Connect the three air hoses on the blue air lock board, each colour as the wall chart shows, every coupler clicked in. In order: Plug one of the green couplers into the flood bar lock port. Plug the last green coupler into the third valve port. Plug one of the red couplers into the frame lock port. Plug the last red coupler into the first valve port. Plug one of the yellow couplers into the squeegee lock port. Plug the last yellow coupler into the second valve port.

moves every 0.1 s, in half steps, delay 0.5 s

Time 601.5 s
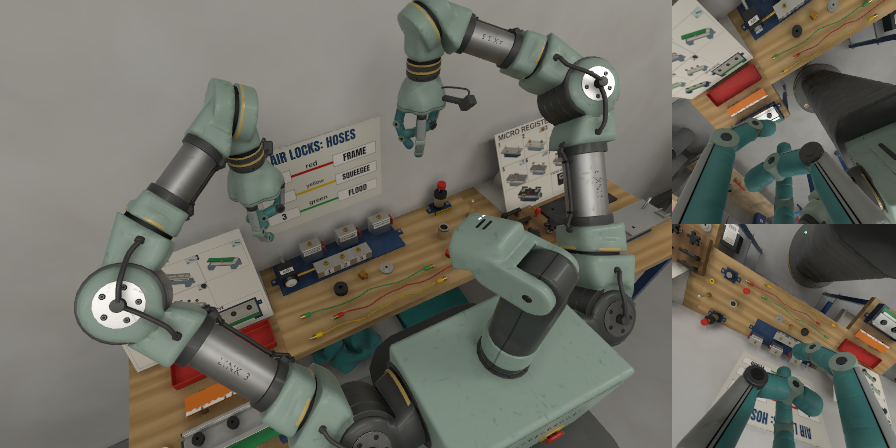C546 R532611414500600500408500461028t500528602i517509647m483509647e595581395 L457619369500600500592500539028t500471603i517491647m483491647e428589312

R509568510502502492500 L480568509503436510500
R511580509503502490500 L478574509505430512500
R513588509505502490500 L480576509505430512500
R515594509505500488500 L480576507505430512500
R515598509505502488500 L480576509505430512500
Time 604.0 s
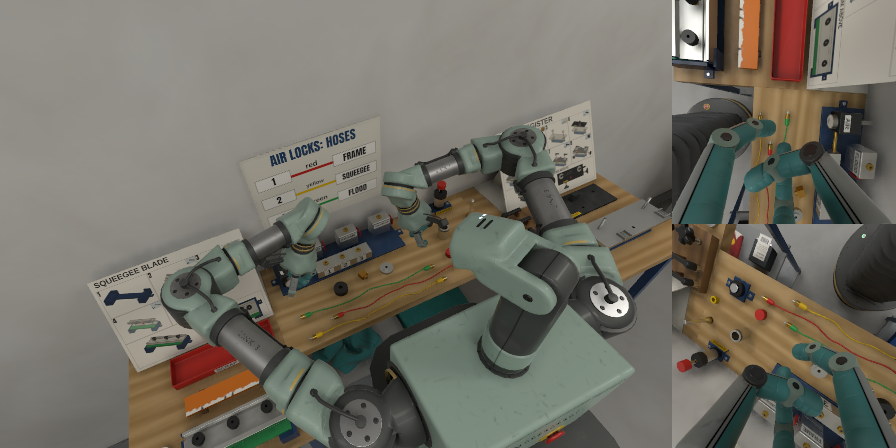C546 R544701426535593512413537468028t500528602i517509647m483509647e592628421 L452695387466594491417475551028t500471603i517491647m483491647e421635342

R504580500504500494500 L511606513519444517500e540566534
R502566500 L506594508519454515500e533558524
R502558498502500496500 L504580502515464511500e527546519
R502546498502500498500 L502562498513474509500e521534513
R500528498 L502534498508484506500e515518509
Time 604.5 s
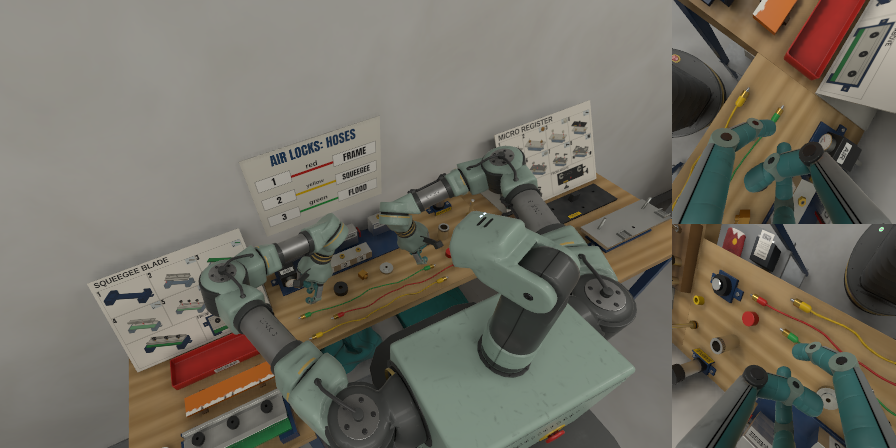C546 R546723428541590514415543470028t500528602i517509647m483509647e587642423 L456718394460591485408460501028t500471603i517491647m483491647e430646354

hold
R500500498
hold
hold
hold
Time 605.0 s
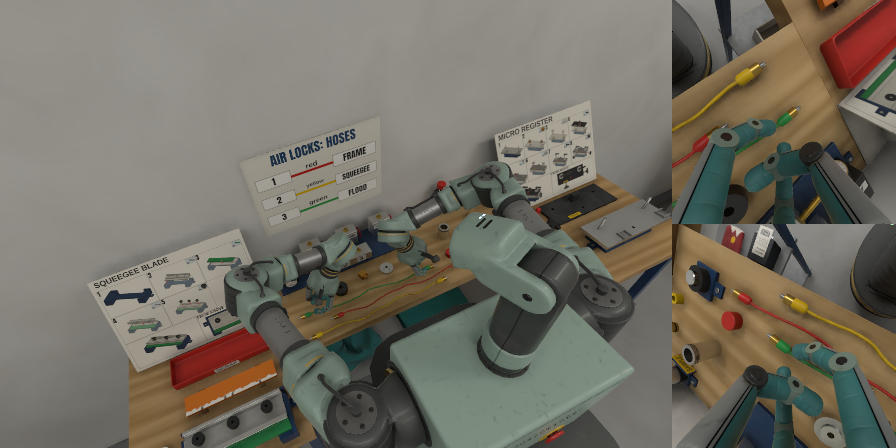C546 R546736428544588515417547470028t500528602i517509647m483509647e583652422 L457735396456588483416453471028t500471603i517491647m483491647e436658359

hold
L500498498
R500496498 L498496498
hold
hold
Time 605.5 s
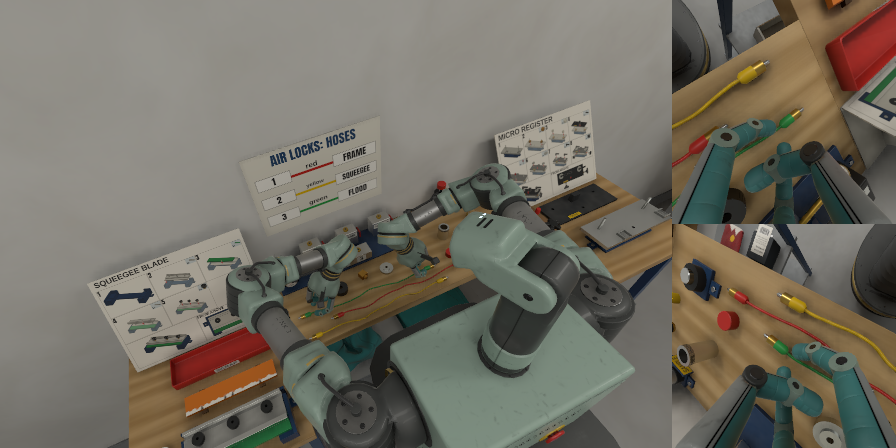C546 R546738428544588516417547470028t500528602i517509647m483509647e583654422 L457737396456588483418453468028t500471603i517491647m483491647e437658360

hold
R504506502 L498508498500502500500
R506518506500498500500 L494518496
R508526506 L494526494
R506524504 L494526494500502500500
R504518502 L498520496
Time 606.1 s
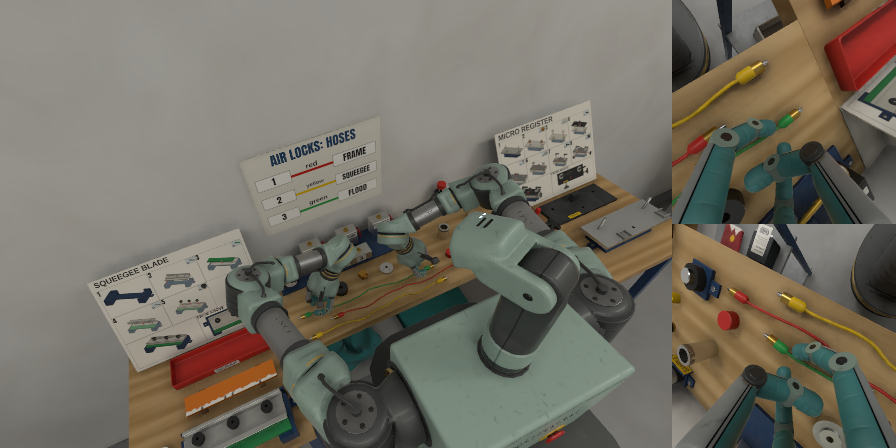C546 R546737428544588516417547470028t500528602i517509647m483509647e583654422 L457737396456588483418453468028t500471603i517491647m483491647e437658360

R502512502 L498514498
R500506500
R500502498
Ri499502500m500501500 Li500499501m500499501
Ri499503500m500502500 Li500498501m499498501
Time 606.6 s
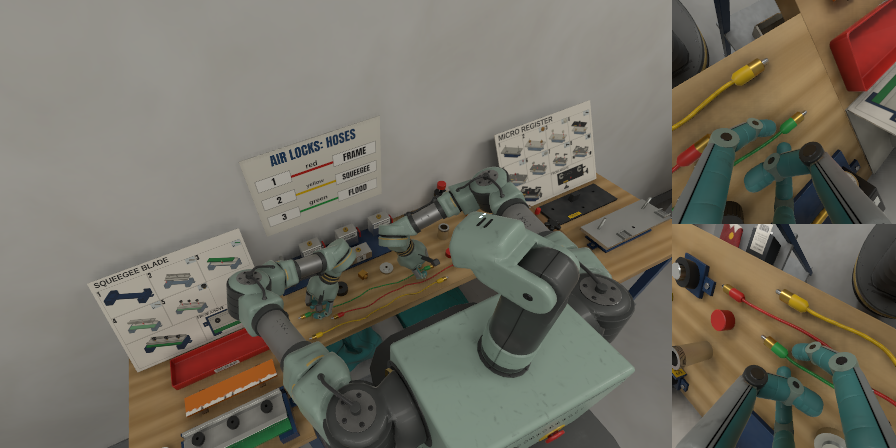C546 R547742429544588516417547470028t500528602i517509647m483509647e583656422 L456741395456588483418453469028t500471603i517491647m483491647e437661359

Ri499504501m500504501 Li501497501
Ri500505501 Li501496501m499497501
Ri500506502m500505502 L500504498i501495501m499496501
Ri501506502m499506502 Lm498495501
L502506498
hold
Li500499501m500499501
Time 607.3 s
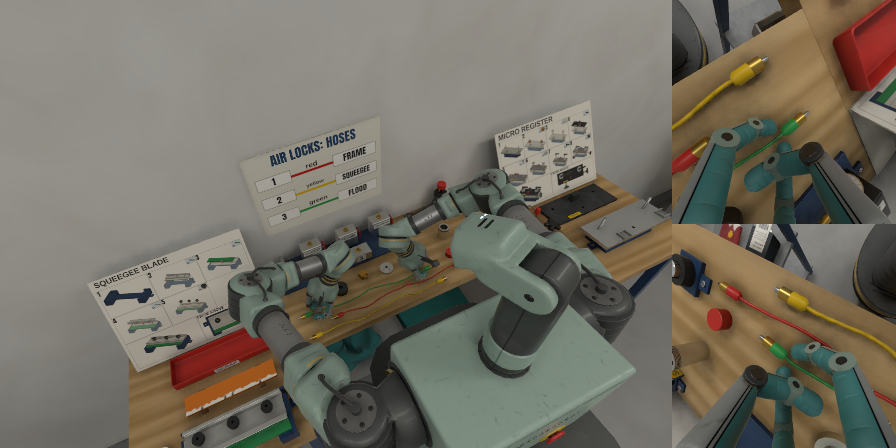C546 R546743430544588516417547470027t500528602i516509646m484509646e583657422 L456743395456588484417453469028t500471603i516491647m484491647e437662359

Li500498501
Li501497502m499497502
Li491502501m509502501
Li485505494m515506494
Li487504494m513505494
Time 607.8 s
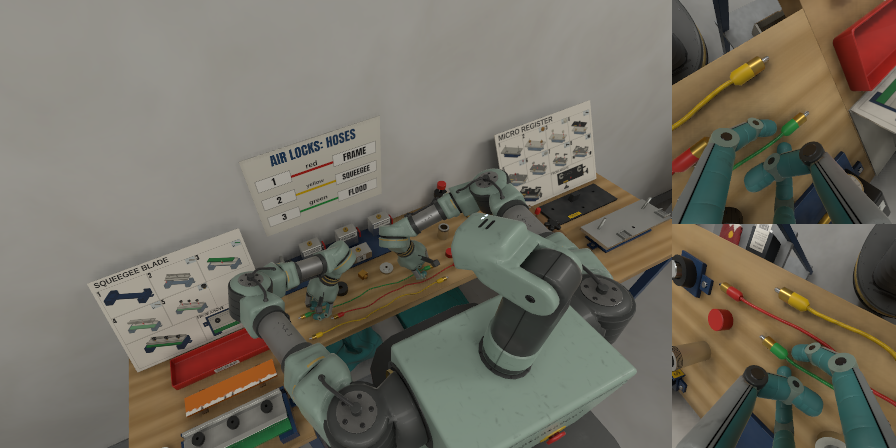C546 R547742430544588516417547470027t500528602i516510647m484510647e583657422 L456743395456588484418453469028t500471603i516491646m484491646e437662359

Li492503495m509504495
Li493502497m507502496
hold
hold
hold
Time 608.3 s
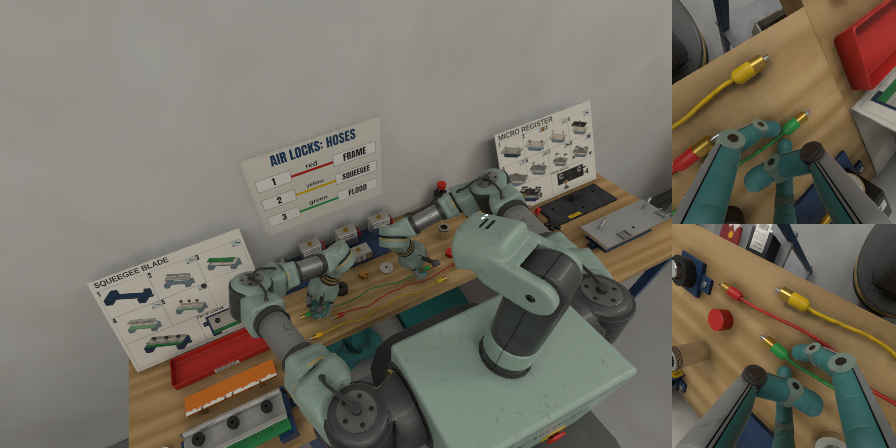C546 R547742430544588516417547470028t500528602i516510647m484510647e583657422 L456743395456588484417453469017t500471603i510495646m491495646e437662359

Lt500501498
hold
hold
hold
hold
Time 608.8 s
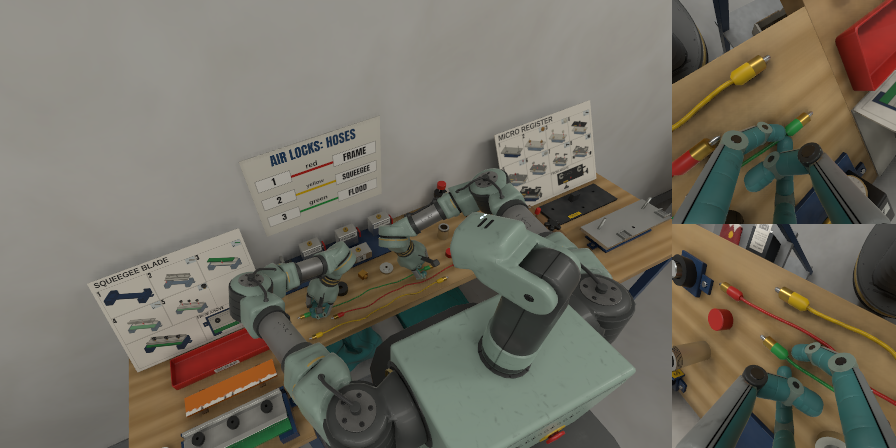C546 R547742430544588516417547470027t500528602i516510647m484510647e583657422 L456744395456588484417453469013t500471603i507497644m493497644e437663359

Ri486491493m514491493
Lt500499501
Rm512492494 Lt500499502
Ri494497497
hold
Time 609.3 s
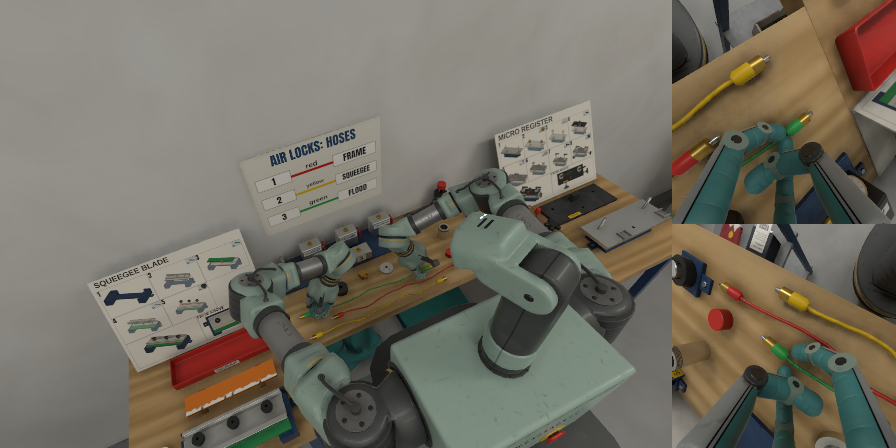C546 R547742430544588516417547470027t500528602i516510647m484510647e583657422 L456744395456588484417453469013t500472601i507497644m492497644e437663359

Lt500501498
hold
hold
Rt500500498
hold
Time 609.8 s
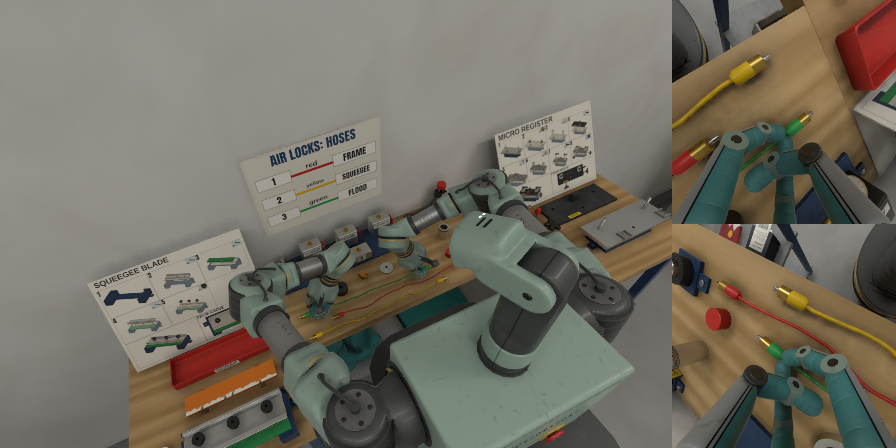C546 R546743430544588516417547469012t500528602i507502643m493502643e583658422 L456744395456588484417453469013t500471603i507497644m492497644e437663359

hold
Lt500499501
R498490500500500504500 L500488502504498496500t500499502
R488474503499502512500t500500501 L499472512509494489500
R476454507499506524500 L497452524517490483500
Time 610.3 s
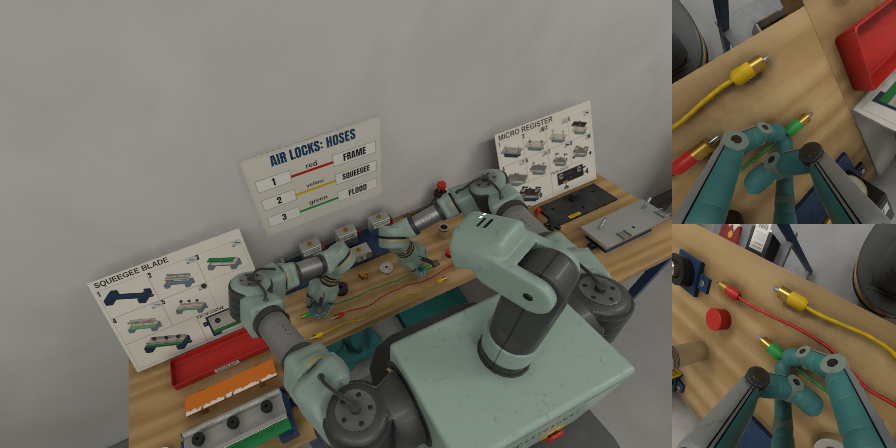C546 R546743430544588516417547469012t500528602i507502643m493502643e583658422 L456744395456588484417453469013t500472601i507497644m492497644e437663359

R467438512498510532500t500500502 L498436534525486477500t500501498
R461428514496512538500 L498426538529484472500
R459424516496512540500 L498422540530482470500
R457426516496510542500t500500498 L496424542530482470500
R457432516496510542500 L498430542528482470500
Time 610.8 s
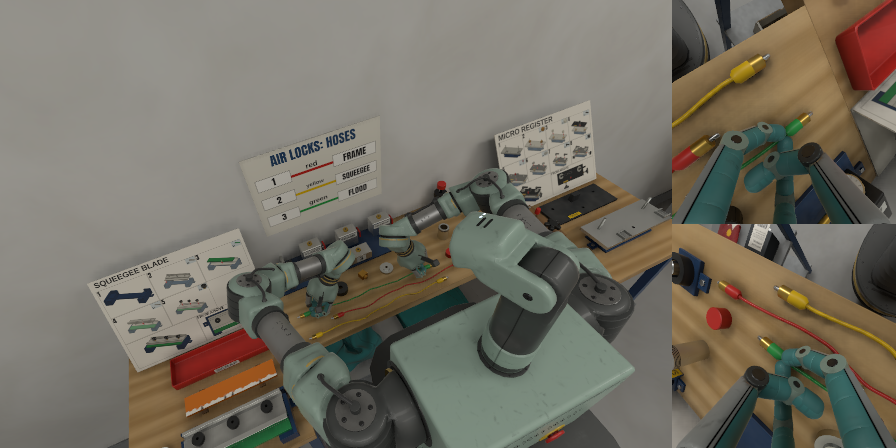C546 R546742430542589516416545470012t500528600i507502643m493502643e584657422 L456742396458589485417455467013t500472602i507497644m492497644e436662358

R457442514496510542500 L496438542528482470500t500499501
R459450514496512542500 L498446542530482468500
R459460514496512542500 L496454542530482468500t500499502
R459468514496512542500t500500501 L496462542530482470500t500500501
R461474514496510542500 L496468544530482470500
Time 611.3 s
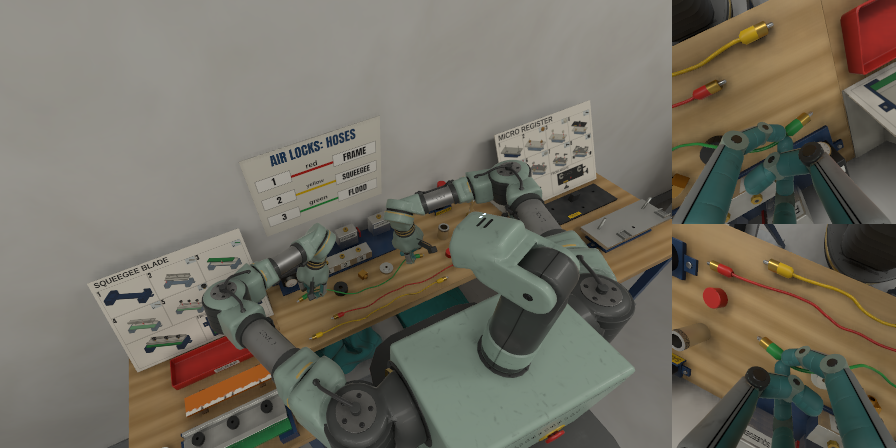C546 R537728433518598511405520476012t500528602i507502643m493502643e594652423 L456728405477597500415480451013t500472600i507497644m492497644e427658350

R461480514496510544500t500500502 L494474544530482470500t500501498
R461484514496512544500 L496478544530482470500
R461488514496512544500 L494482544530482470500
R461492514496512542500t500500498 L496484544530482470500
R461494514496510542500 L494486544530482470500
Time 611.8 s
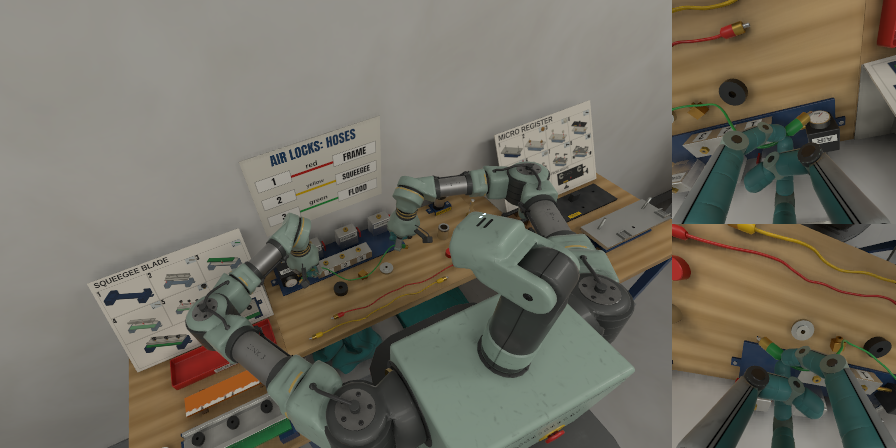C546 R526718437488599508402489484012t500528600i507502643m493502643e604655422 L456717415498598519422511439013t500471602i507498644m493497644e421660343

R461496514496512542500 L496486544530482470500t500500501
R461496514496512542500 L496486544530482470500t500499501
R459498512496512542500 L496488544530482468500t500499502
R457502514496510544500t500500501 L496490546530482468500
R455510514496510544500 L497494550530482470500
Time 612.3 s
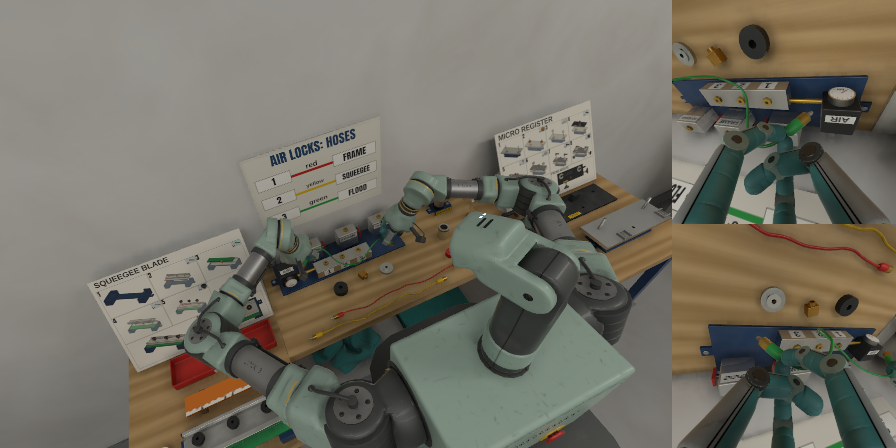C546 R517715440458590508409458493012t500528602i507502643m493502643e610665420 L455713426515590541436540435012t500472600i507498644m493497644e419669337

R453516517496512542500t500500502 L497500554530482470500t500501498
R453522515498512538500 L499506554529482472500
R457526514498510532500 L497512550527484475500
R468522510499506522500t500500498 L500510538519488481500
R482512505 L499506522
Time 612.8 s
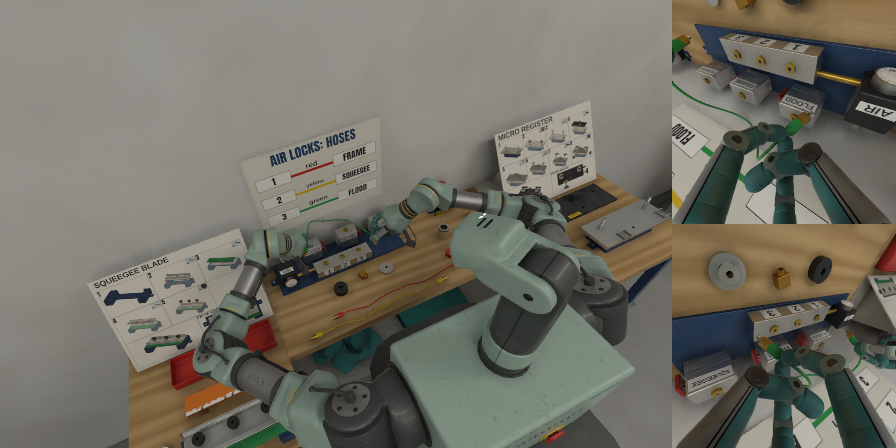C546 R507714443433574509426433501012t500528600i507502643m493502643e613678416 L454710437527574562457567439013t500472603i507498644m493497644e421680333

R494502500500502506500
L502496500502498500500t500499501
Lt500499502
Rt500500501
hold
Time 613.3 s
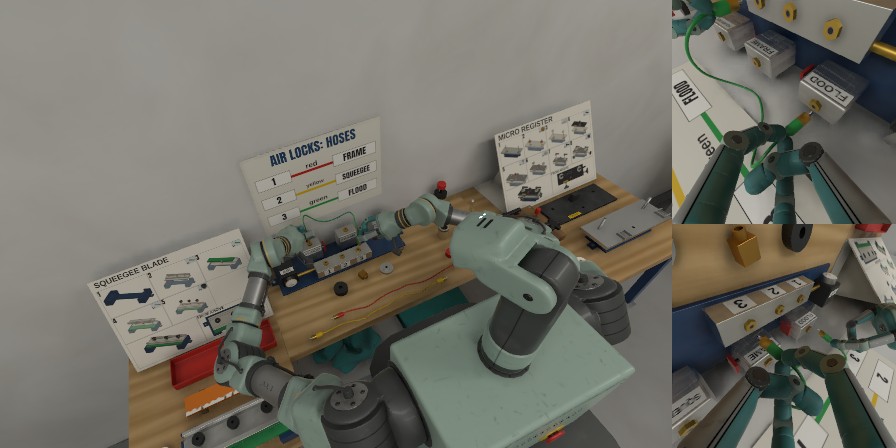C546 R497719447417554513446416508012t500528602i507502643m493502643e610692410 L453711448531554578479584450012t500472600i507498644m493497644e428692333

Rt500500502 Lt500501498
L502502498
L504506500
Rt500500498 L504510500
L504510500
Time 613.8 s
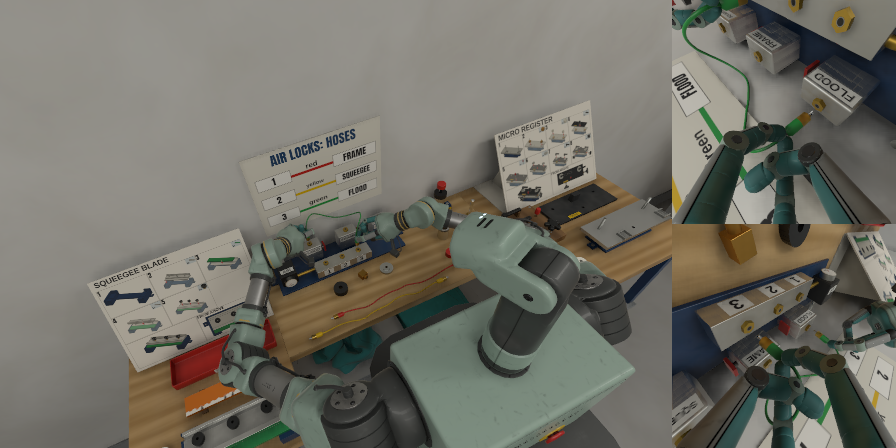C546 R496720448416552514449415509012t500528601i507502643m493502643e609694409 L453711450531552580481585451013t500472602i507498644m493497644e429693333

L502510500t500499501
L502508500
L502506498t500499502
Rt500500501 L502504498
hold
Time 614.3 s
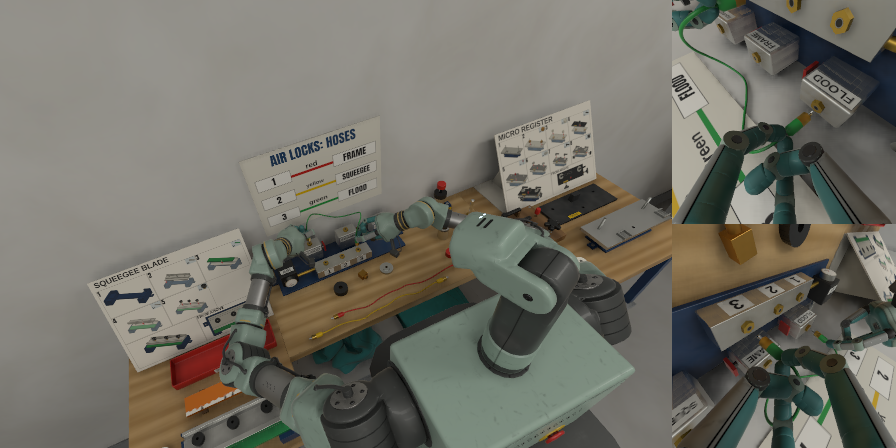C546 R496720448416552514449415509012t500528602i507502643m493502643e609694409 L453713450531552580481585451012t500472600i507498644m493497644e429693333

Rt500500502 L502502498t500501498
hold
hold
Rt500500498 Li493502497m509503496
Li491503495m510504495
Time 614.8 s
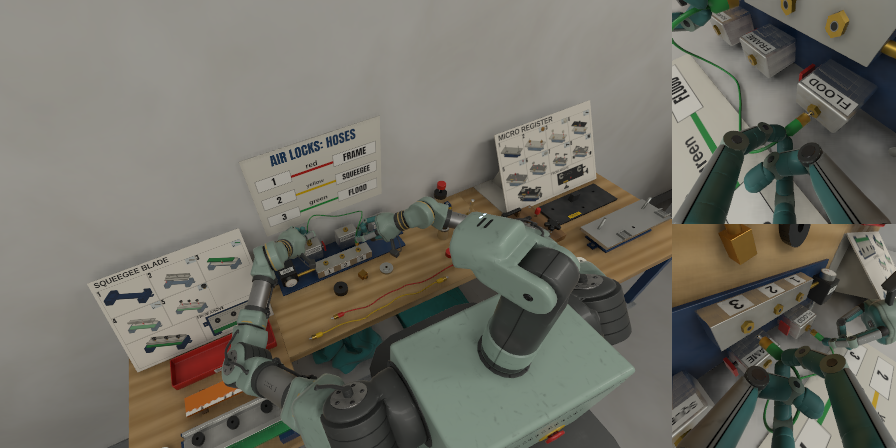C546 R496720448416552514449415509012t500528601i507502643m493502643e609694409 L454715450531552580481585451013t500471602i507497644m493497644e430694333

L500500496t500500501i490504495m511504495
L496502496i489504494m511505494
L494506496t500499502i488504494m512505494
Rt500500501 L496512494
L498516494i488504494
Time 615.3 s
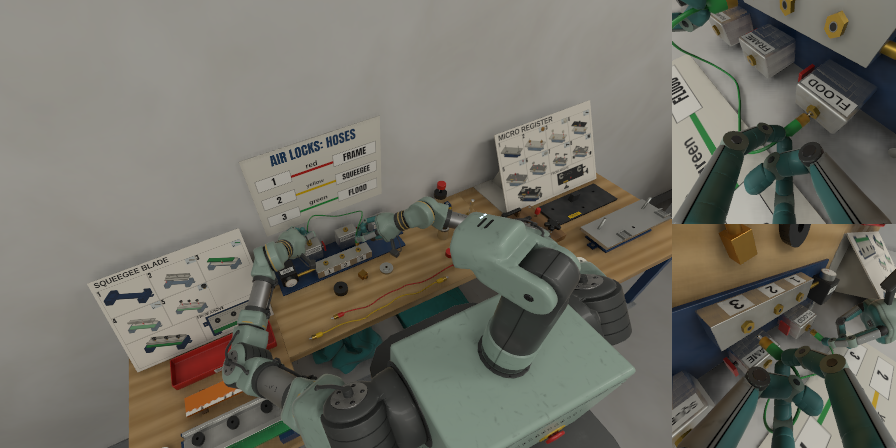C546 R496720448416552514449415509012t500528602i507502643m493502643e609694409 L454715450531552580481585452013t500472600i507497644m493497644e430695333

Rt500500502 L500522492t500500498i487505493m513505493
L500524492
L500528492t500501498m513507492
Rt500500498 L500530492
L500532494e502504500
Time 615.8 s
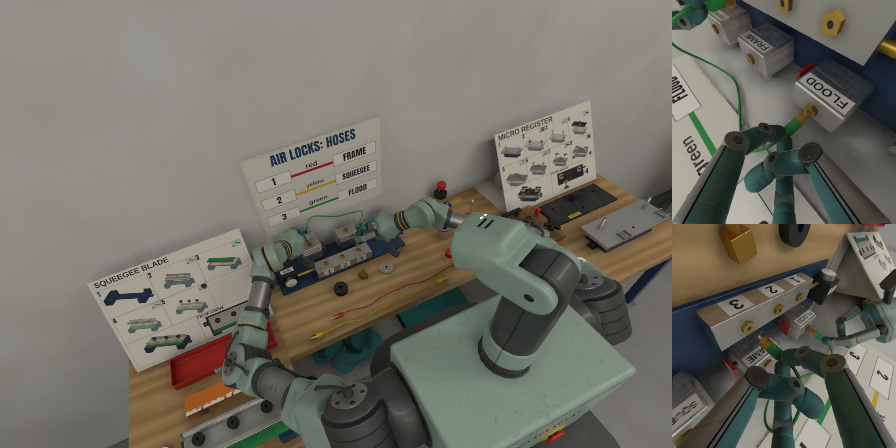C546 R496720448416552514449415509012t500528601i507502643m493502643e609694409 L453715450531552580481586452012t500472603i506497644m494497644e430695333

L500528494
L498528494t500500502
Lt500499502
Rt500500501
L500518498
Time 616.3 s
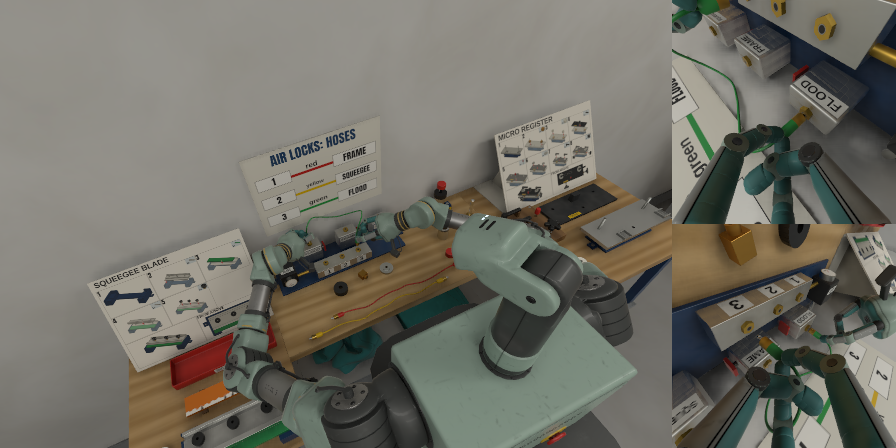C546 R496719447416552514449415509012t500528603i507502643m493502643e609694409 L452717449531551580481586453013t500472600i506494645m494494645e430696332

Rt500500502 L502508500t500500498
L502498504t500501498
L502490504
Rt500500498 L502490504
L502490502i487505493m513505493
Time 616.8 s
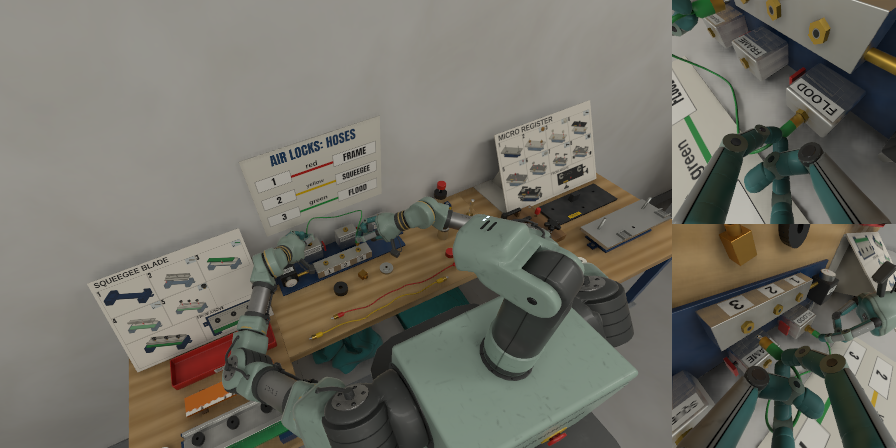C546 R496719447416552514449415509012t500528601i507502643m493502643e609694409 L452718449531550581481586453016t500472602i506492646m495492646e430696332

L502492500t500500501
Lt500499502i487504493m513504493
hold
Rt500500501
hold
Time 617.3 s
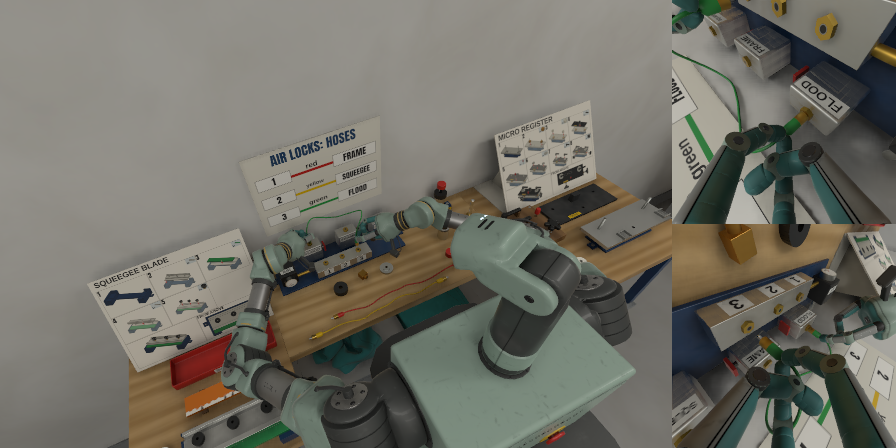C546 R496720448416552514449415509012t500528602i507502643m493502643e609694409 L453717450531552580481586452010t500472600i506498645m495498645e430695333

Rt500500502 Lt500501499i498497500m501497500
Lt500501498i508492502m492493501
Lm492493501
Rt500500498 Li509493501m491493501
hold
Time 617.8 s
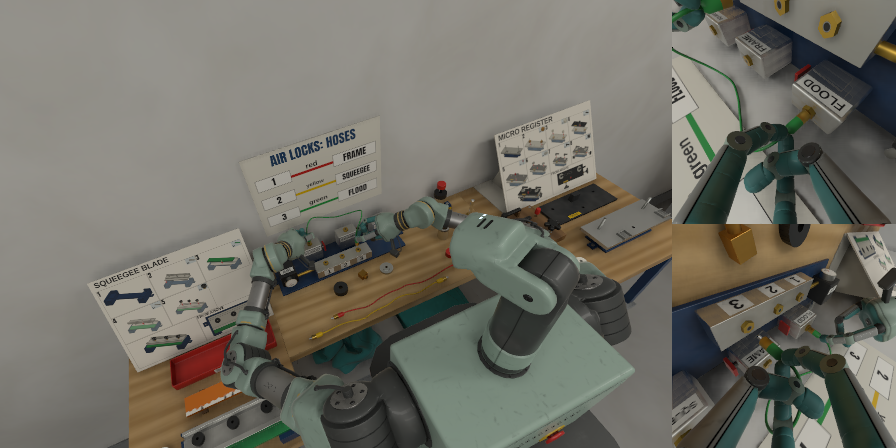C546 R496720448416552514449415509012t500528601i507502643m493502643e609694409 L453716450531552580481585451010t500471602i506500644m495500645e430694333

Lt500500501
hold
Lt500499502
Rt500500501
hold
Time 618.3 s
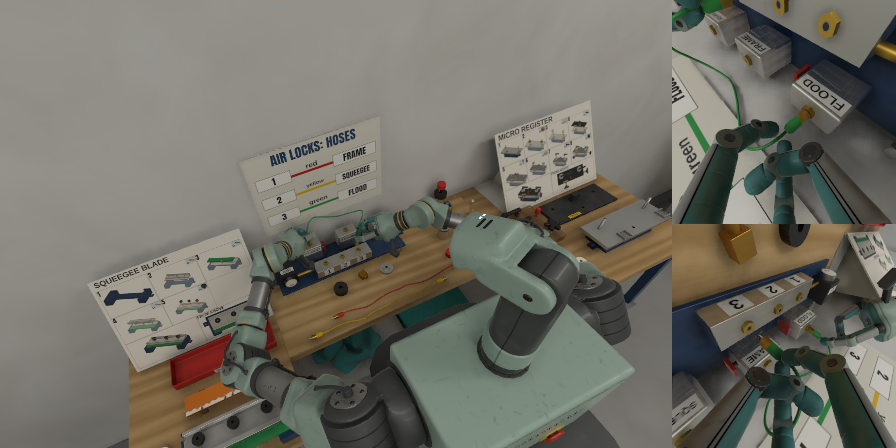C546 R496720448416552514449415509012t500528601i507502643m493502643e609694409 L453716450531552580481585451024t500472600i515492646m486492646e430694333

Rt500500502
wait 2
Rt500500498
L502496496
R502498496 L497488486500502500500
R504498494500500498500 L493476472500504500500
R506498492500500496500 L491464452500508502500
R506498492t500500501 L498458434500512502500
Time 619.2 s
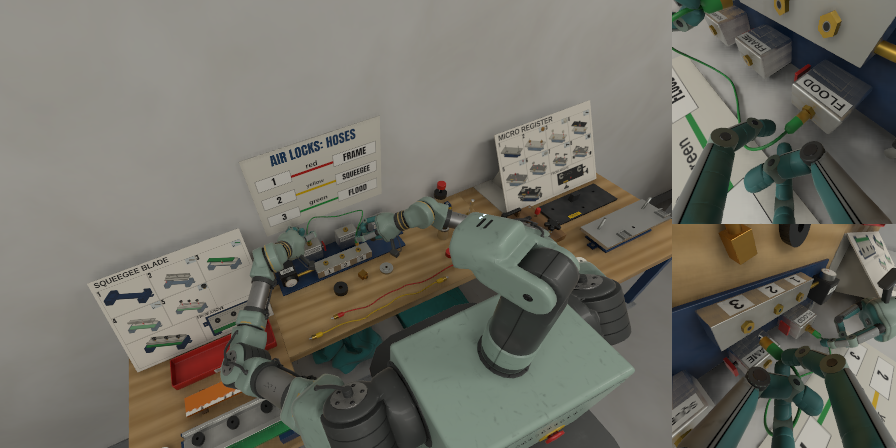C546 R496720448416552514449415509012t500528603i507502643m493502643e609694409 L453716450531552580481585451029t500471602i517491646m483491646e430694333

R506500492500500496500 L522472423498516502500
R506500492500500496500t500500502 L550494419498520500500
R506500492500500494500 L568512428496520500500
R506500494 L569520438498520500500
R508500494500500496500t500500498 L557516451498516500500
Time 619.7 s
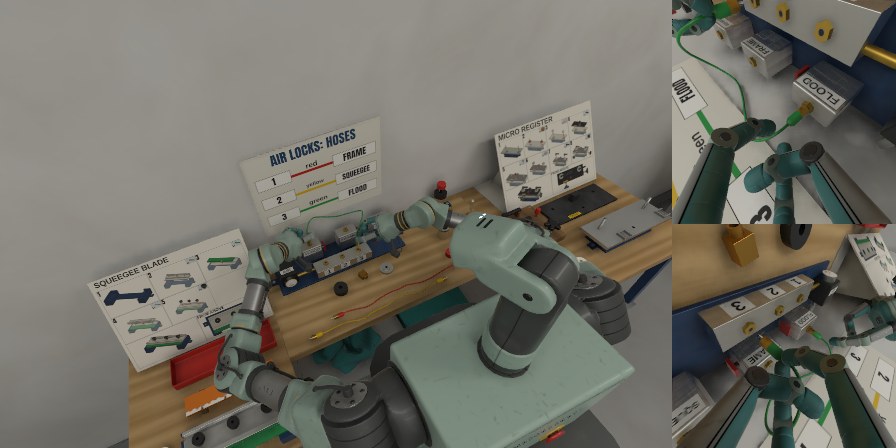C546 R496720447416553514447415509012t500528600i507502643m493502643e609694409 L452713445533552579479585452029t500471602i517491646m483491646e427693330

R508502494500500496500 L546514460498514500500
L531506472
hold
hold
Rt500500501 L502498498
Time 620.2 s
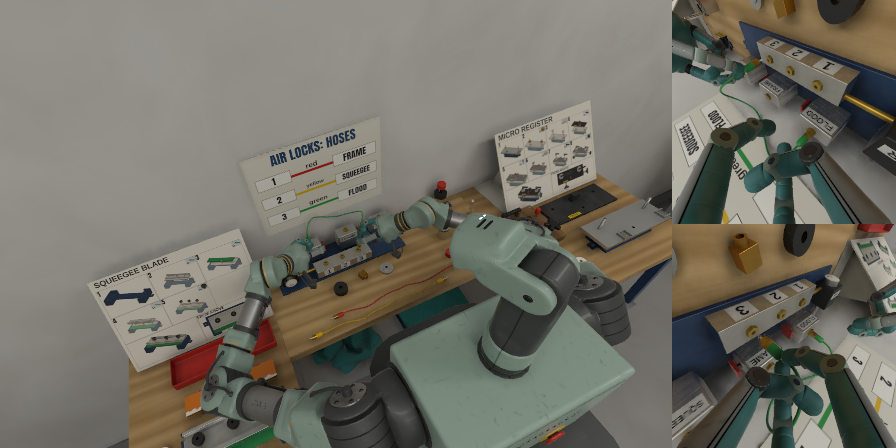C546 R497720446418556514445417509012t500528603i507502643m493502643e610693409 L462713430542554573472584454029t500471602i517491646m483491646e422694320

hold
Rt500500502
R498498502500500502500
R494498506500500504500
R490500509500500506500t500500498
R492502508
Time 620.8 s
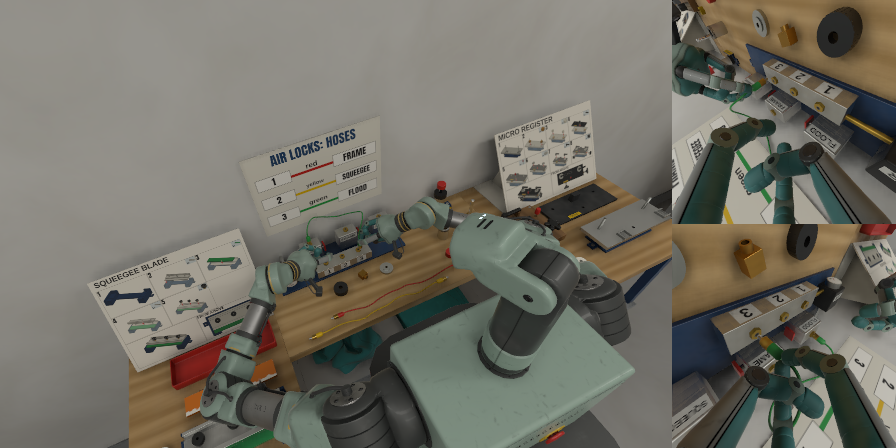C546 R498721445419557513443418509012t500528601i507502643m493502643e610692409 L467714426546555570470584454029t500471602i517491646m483491646e422695317

R494502504
hold
hold
Rt500500501
hold
R502498498t500500502
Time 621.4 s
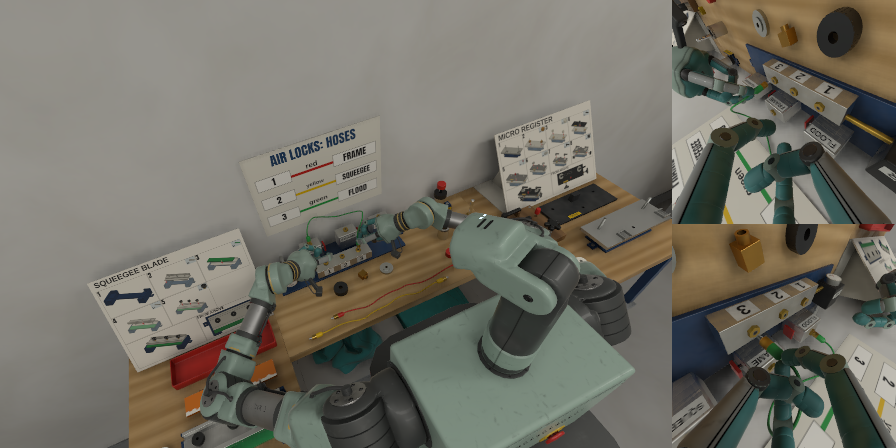C546 R496721447418555513445417509012t500528601i507502643m493502643e609693409 L467714426546555570470584454029t500471602i517491646m483491646e422695317

R502500498
R500504496
R500506496t500500498
R500508496
R502506498
R502506498
Rm507498496
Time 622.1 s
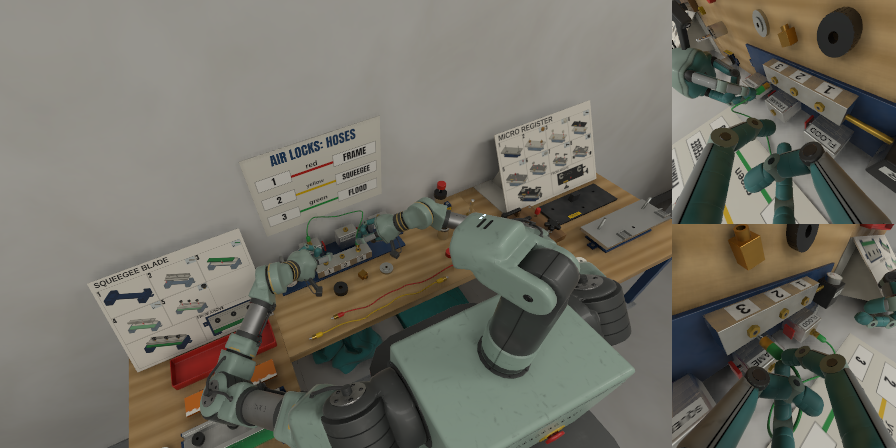C546 R496722447418555513446416509012t500528603i507502643m493502643e608694409 L467714426546554570470584454029t500471602i517491646m483491646e422695317

Rt500500501m509496495
Rm510495494
Rt500500501m511494493
Rt500500501m511494493
Rm511494493
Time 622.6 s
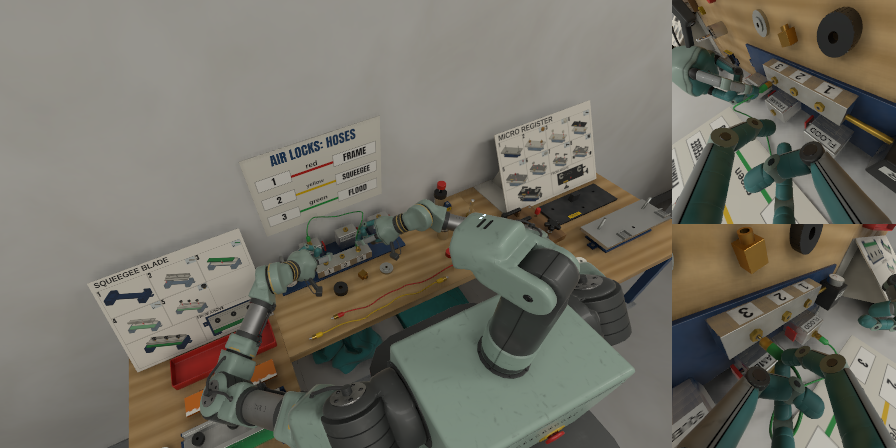C546 R496724447418555513446416509012t500528601i507502643m493502643e608695409 L467714426546554570470584454029t500471602i517491646m483491646e422695317

Rt500500499
R502502500t500500498
R504504502
R504508502500500500500
R504514500
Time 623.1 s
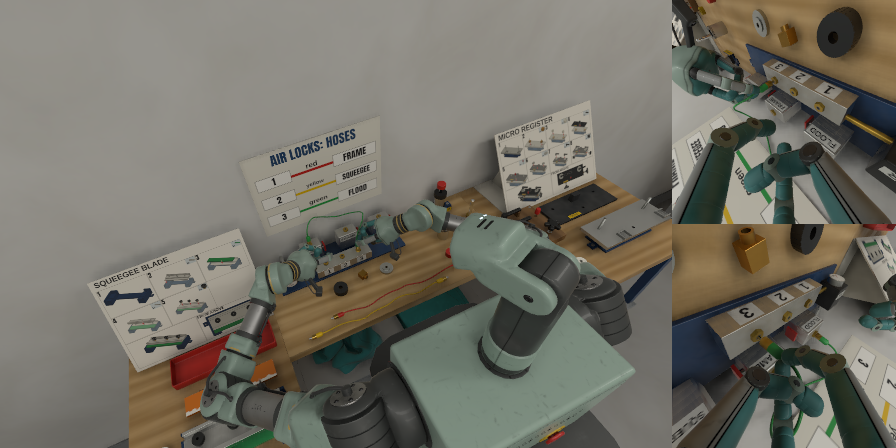C546 R496724447417555514446416509012t500528602i508501643m494501642e608695408 L467714426546554570470584454029t500471602i517491646m483491646e422695317

R506518498t500500501i493499497m511494493
R508522496t500500502i491497495m511493492
R508526496i490495494
R508530498i489493493e500506496
R508532498m511491491
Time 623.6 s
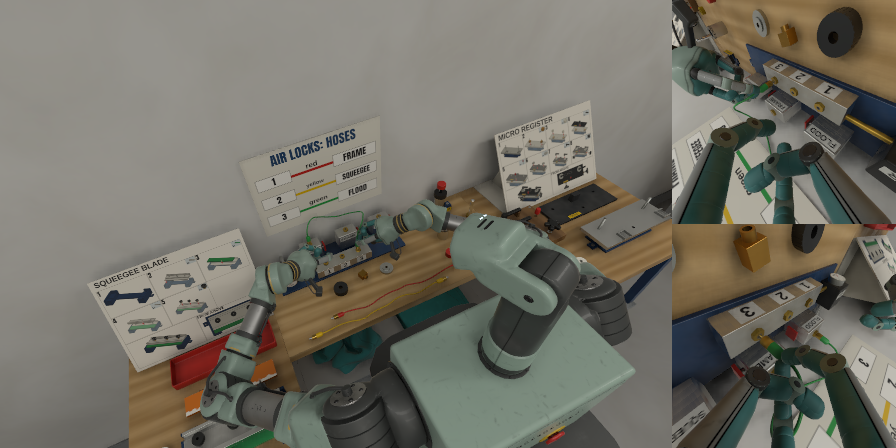C546 R496724448417555514446416508012t500528600i508501643m495501642e608695408 L467714426546554570470584454029t500471602i517491646m483491646e422695317

R508530498t500500498
R508530496
R508530496
hold
hold
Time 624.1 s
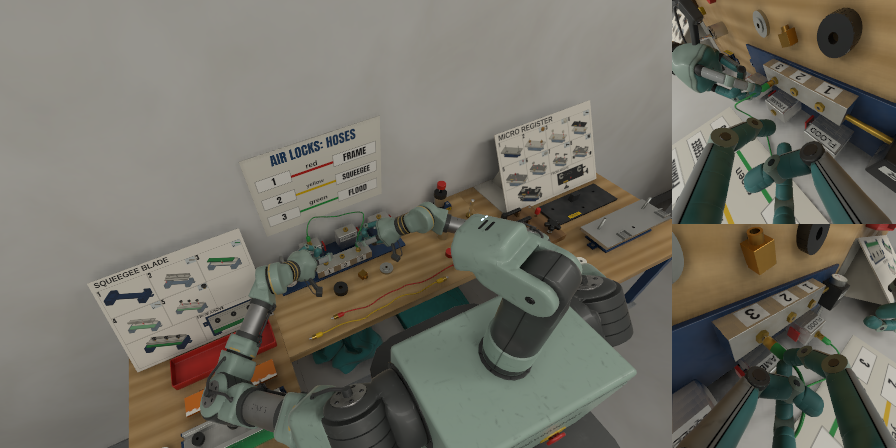C546 R497726448417554514447416508013t500528602i508503643m495503643e609696407 L467714426546554570470584454029t500471602i517491646m483491646e422695317

R502518498
R498508498
R496498498
R494492498
R496490498
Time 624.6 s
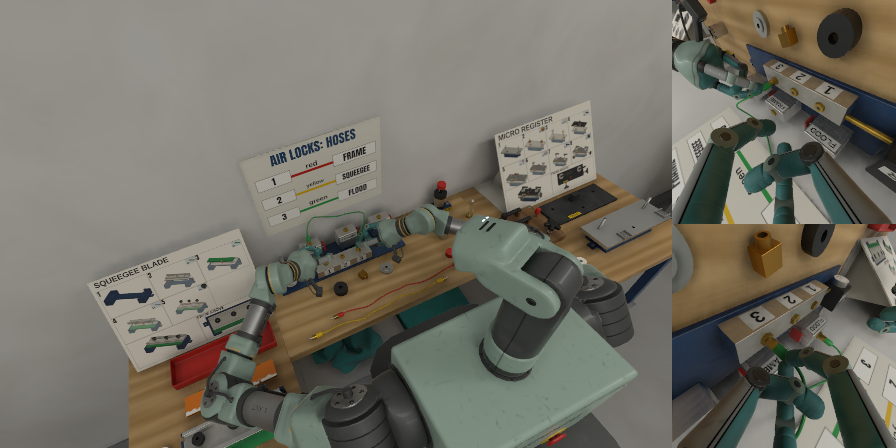C546 R497727448416553514448415507015t500528600i508506644m494506644e609696407 L467714426546554570470584454029t500471602i517491646m483491646e422695318

R498492496
R500494496
R502496496m510497494
hold
Rt500500501i488495493m510497494
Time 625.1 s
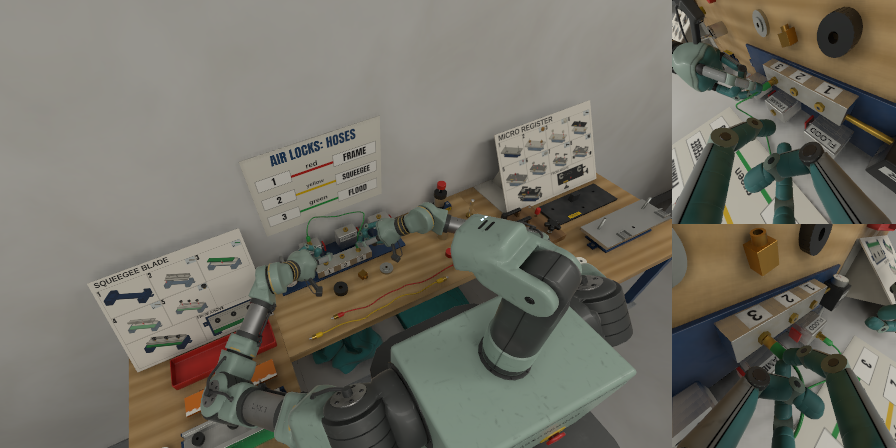C546 R496726448417554514447416508012t500528600i508502643m494501642e608696408 L467715426546554570470584454029t500471602i517491646m483491646e422695318

hold
Rt500500502i507504502m491505504
Ri507505500m491506502
Ri507505499m492506500
Ri509508503m490509503
Rt500500498i506507504m493507504
